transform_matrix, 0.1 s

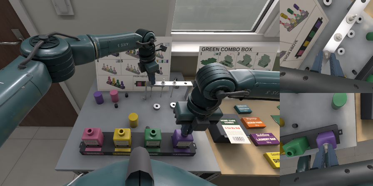R 313 -155 134, 1 0 -100, 0 -100 0, 10. L 581 -59 131, 7 -20 -98, -94 -35 1, 20. Base. Head 0 45. Camera 111 0 505, 71 0 -70, 0 -100 0
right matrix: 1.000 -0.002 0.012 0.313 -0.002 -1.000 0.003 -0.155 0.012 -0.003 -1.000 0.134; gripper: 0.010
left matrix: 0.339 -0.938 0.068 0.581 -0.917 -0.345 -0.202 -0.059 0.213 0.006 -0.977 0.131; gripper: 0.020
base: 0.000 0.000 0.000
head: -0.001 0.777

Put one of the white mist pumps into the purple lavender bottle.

right matrix: 1.000 -0.002 0.012 0.313 -0.002 -1.000 0.004 -0.155 0.012 -0.004 -1.000 0.134; gripper: 0.023
left matrix: 0.337 -0.938 0.077 0.581 -0.917 -0.345 -0.202 -0.059 0.216 -0.002 -0.976 0.131; gripper: 0.008
